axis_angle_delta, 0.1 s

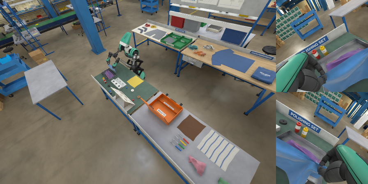R 552 -100 176, 16 18 -97, 98 4 17, 0, tips 16 46 122, 16 62 124, 6 45 62, -10 43 56, -22 42 51. L 557 99 178, 16 -18 -97, -98 4 -17, 0, tips 16 -44 122, 16 -58 124, 7 -45 62, -10 -43 56, -22 -42 51. Base. Camera 1298 1946 1656, -35 -53 -78, -74 66 -12

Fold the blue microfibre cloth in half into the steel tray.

right position: 1.5 -0.1 -0.4; rotation: 0.00 1.00 -0.04 0.8; thumb: 0.0 0.2 -0.1; index: 0.1 -0.2 0.0; middle: 0.0 0.0 0.1; ring: 0.0 0.0 0.0; little: 0.1 -0.1 0.0
left position: 1.5 -0.1 -0.5; rotation: -0.02 1.00 0.00 1.0; thumb: 0.2 -1.1 -0.5; index: 0.3 1.4 -0.6; middle: 0.0 0.0 0.0; ring: 0.0 0.0 0.0; little: 0.1 0.1 0.0
base: 0.0 0.0 0.0
